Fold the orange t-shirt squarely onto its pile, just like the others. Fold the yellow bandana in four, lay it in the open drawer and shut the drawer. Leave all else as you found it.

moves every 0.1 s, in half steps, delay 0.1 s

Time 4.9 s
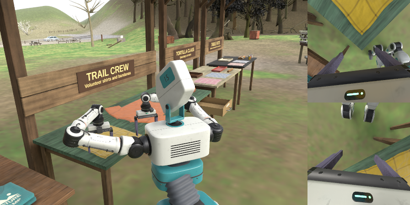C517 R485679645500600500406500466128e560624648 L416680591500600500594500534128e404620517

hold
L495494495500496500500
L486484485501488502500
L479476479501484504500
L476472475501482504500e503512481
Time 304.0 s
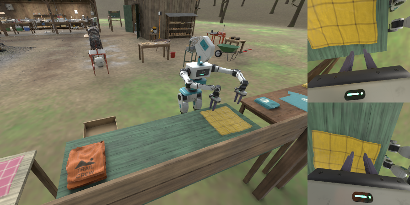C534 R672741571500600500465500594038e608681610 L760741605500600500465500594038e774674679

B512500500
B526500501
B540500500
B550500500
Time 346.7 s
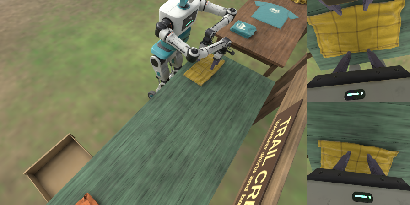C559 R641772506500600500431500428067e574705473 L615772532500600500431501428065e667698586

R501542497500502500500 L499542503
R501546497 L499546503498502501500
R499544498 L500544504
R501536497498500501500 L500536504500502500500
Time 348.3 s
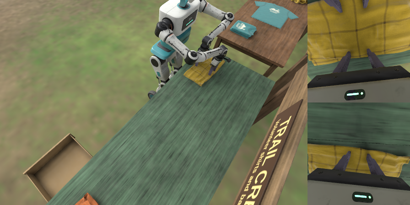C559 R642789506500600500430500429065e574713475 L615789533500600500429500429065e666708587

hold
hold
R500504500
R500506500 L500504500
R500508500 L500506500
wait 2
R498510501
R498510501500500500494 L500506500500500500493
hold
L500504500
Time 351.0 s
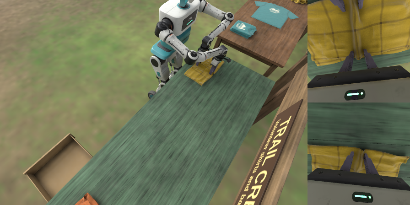C559 R642789506500600500430500429040e574713475 L614789533500600500429500429039e666708587

hold
L500506500500500500500
hold
R500510500501500502493 L501506502500500500494
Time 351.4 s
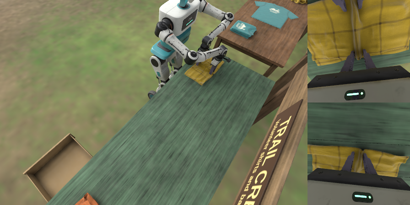C559 R642789506500600500430500429035e574713475 L614789533500600500430500429034e666708587

hold
R498508501500500500500
hold
R499510498500500500493 L501508502500500500493
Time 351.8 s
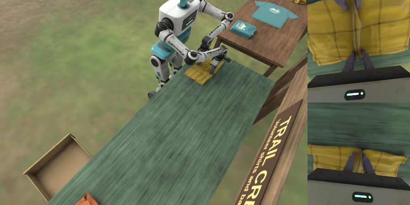C559 R642789506500600500430500429028e574713475 L614789533500600500430500429028e666708587

hold
R500510500 L501506502
hold
R500510500500500500494 L500506500501500502494
hold
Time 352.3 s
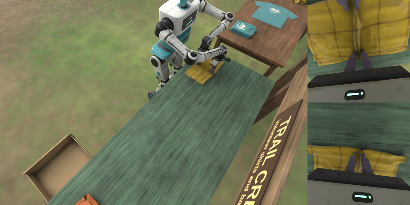C559 R642789506500600500430500429017e574713475 L614789533500600500430500429016e666708587

hold
L503508501
R500508500501500502493 L503508501500500500494
hold
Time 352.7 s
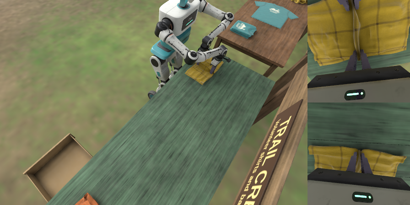C559 R642789506500600500430500429010e574713475 L615789533500600500430500429013e666708587

R500510500500500500500
L500506500
R500510500500500500497 L500508500500500500494
hold
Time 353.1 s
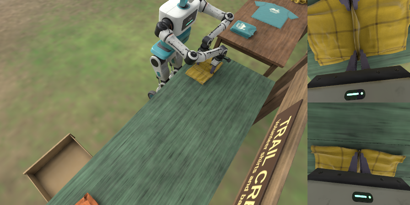C559 R642789506500600500430500429005e574713475 L615789533500600500430500429004e666708587

L500506500500500500503
R500508500
L500508500500500500495
hold
R500510500
L501506502
hold
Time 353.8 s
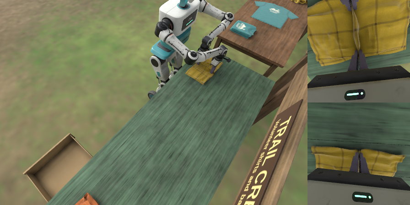C559 R642789506500600500430500429005e574713475 L615789533500600500430500429003e666708587

hold
L500508500
R500508500
hold
R500510500
L501506502
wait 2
R500508500
L500508500
hold
R500510500
hold
L501506502
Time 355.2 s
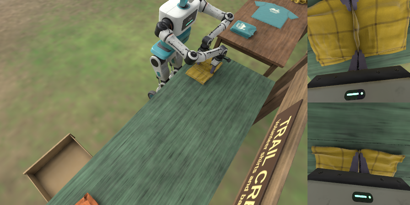C559 R642789506500600500430500429005e574713475 L615789533500600500430500429003e666708587

hold
hold
L500508500
R500508500
hold
R500510500
hold
L501506502
hold
L500508500
R500508500
hold
hold
R500510500
L501506502
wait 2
L500508500
R500508500
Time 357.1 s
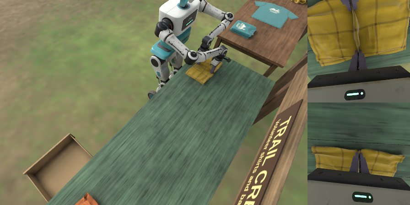C559 R642789506500600500430500429005e574714475 L615789533500600500430500429003e666708587

hold
R500510500
hold
L501506502
hold
L500508500
R500508500
hold
R500510500
L501506502
hold
hold
R500508500
L500508500
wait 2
R500504500 L501502502
R500496500 L501494502
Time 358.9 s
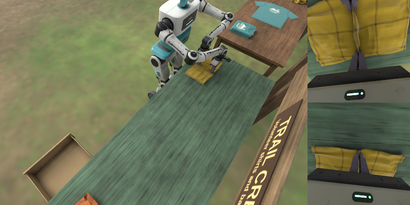C559 R642789506500600500430500429005e574714475 L615789533500600500430500429003e666708587

R500480500 L500480500
R500464500500502500495 L498464501
R500448500 L498448501
R500438500 L500438500
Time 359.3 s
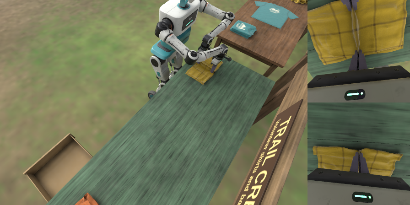C559 R642783506500600500429500429004e574710474 L615783533500600500430500429003e667704587

R500436500 L500436500501502502500
R500436500501502502500 L500436500
R502434499 L500434500
R500432500500502500500 L500434500502502499500e499458494
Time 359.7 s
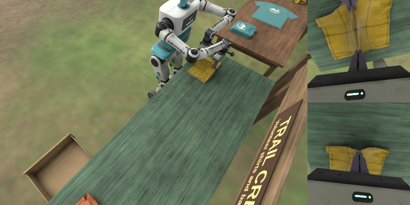C559 R642769506500600500429500430003e574704473 L615768533499600500429499430003e668697588

R501428497e502480499 L502430499e500454496
R501424493502502499500e503458497 L505424498502502499500
R503428492502504499500e497448493 L507426497502504499500
R504430489502506499500 L507430497504506498500
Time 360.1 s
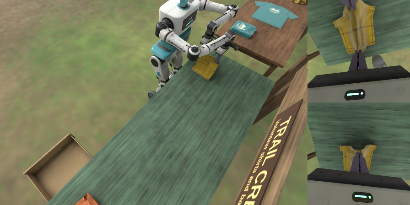C559 R642752505500600501428501431003e575695472 L616752533500600500428500431003e667687587

R503442488504508498500 L509442496503506497500
R503454488503510497500 L513456494503508497500
R504470485502512495500 L515468493505512496500
R506480484504514494500 L518478492505514496500
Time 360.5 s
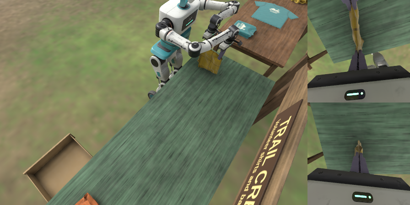C559 R643740502503600503423504436003e574690471 L618740532502600502424503435003e666681586

R508484479504516494500 L524484491504518494500
R509484476504520494500 L530486489505520491500e494472496
R510486474505522491500 L534486487505522491500e490458498
R508488470505522491500 L537488485505522491500e490466498
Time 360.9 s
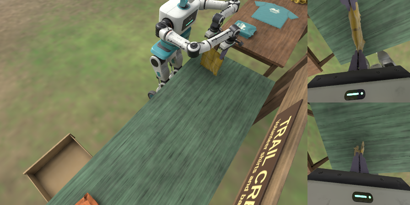C559 R644736497508600505416510447003e570689468 L624736530508600506416510447003e664676585

R509490467505524491500 L541490484504524489500e493476499
R511490466504526489500 L545490482504526489500e490470498
R511492466504526489500 L545490482504526489500e493478499
R511492466504526489500 L545492482503526488500e494488496
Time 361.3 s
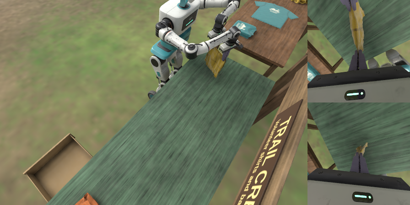C559 R646734490517598506408518464003e566690464 L633734526516598507408517464003e663670584

R512494468504528489500 L545496479503528488500
R511496471503528488500 L545496479503528488500
R509498472501526488500 L543498478503526488500
R509500472501526488500 L541498479500526487500
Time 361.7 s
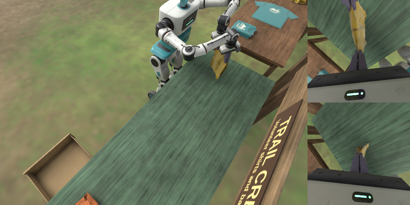C559 R649733483526596505405527485003e562691461 L643733521526596505405526484003e662670583

R512500473499526489500 L540500477499526487500
R513500474499524489500 L542500476499524487500
R513502474499524487500 L544500476499524489500
R514502472497524488500 L543500474498524490500
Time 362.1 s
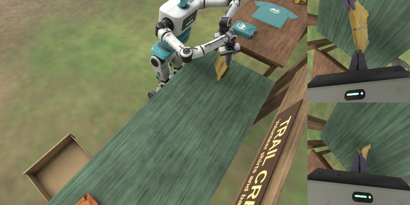C559 R652733477535594499406535503003e558693459 L652733516535594499406535503003e662670584

R514502474497522488500 L542502472497522488500
R513502476497522488500 L542504472497522488500e503498507
R515504475495522489500 L541504470497522488500
R515504475495522489500 L543502469495522489500
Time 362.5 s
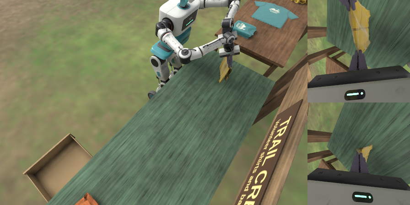C559 R655733472542590490412543518003e557694458 L662733510542590491411543518003e663670585

R516504477495522489500 L543504469495522489500
R515506475495522489500 L543506469495522489500e510522508
R516508477495522489500 L542508468495522489500e510524508
R519508478495522489500 L544508467494522487500e508512514
